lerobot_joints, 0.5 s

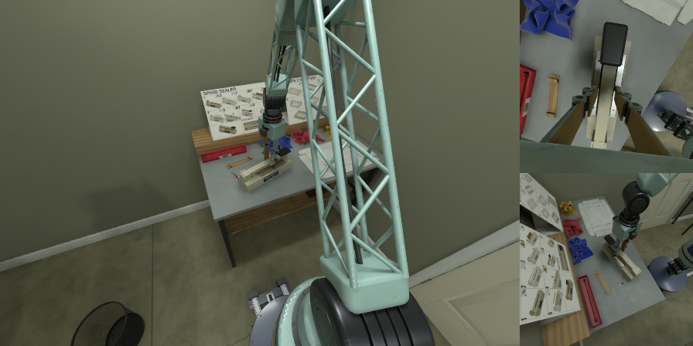R joints 13 42 108 2 31 60, 754 -159 125, 0 1 -100, -96 -27 0, 44. Torso joints 161. Camera 55 180 792, 65 -26 -71, -37 -93 0
{"j1.pos": 12.8, "j2.pos": 41.6, "j3.pos": 107.8, "j4.pos": 1.5, "j5.pos": 30.8, "j6.pos": 60.3, "grip.pos": 25, "t1.pos": 160.7}

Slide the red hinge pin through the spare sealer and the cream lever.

{"j1.pos": 9.4, "j2.pos": 39.8, "j3.pos": 106.6, "j4.pos": 2.5, "j5.pos": 34.9, "j6.pos": 41.6, "grip.pos": 19, "t1.pos": 160.7}
